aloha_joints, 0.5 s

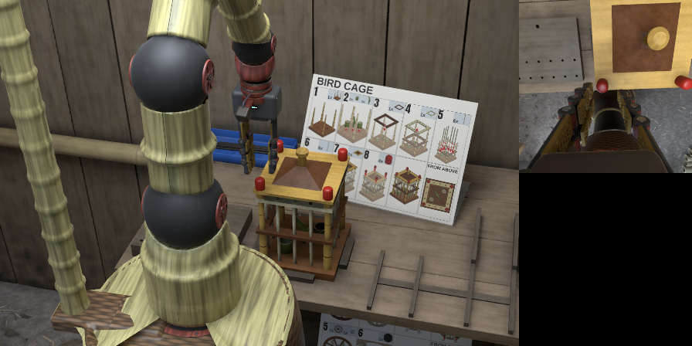R joints 2 3 30 113 0 34 2, 470 -12 292, 0 0 -100, -6 -100 0, 37. Torso joints 375. Base. Camera -889 -359 1261, 79 20 -58, 22 -97 -4
[0.029, 0.059, 0.527, 1.967, -0.006, 0.588, 0.041, 0.28, 0.375, 0.000, 0.000, 0.000]

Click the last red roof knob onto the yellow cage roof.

[0.115, -0.102, 0.438, 2.032, -0.006, 0.775, -0.047, 0.73, 0.375, 0.000, 0.000, 0.000]
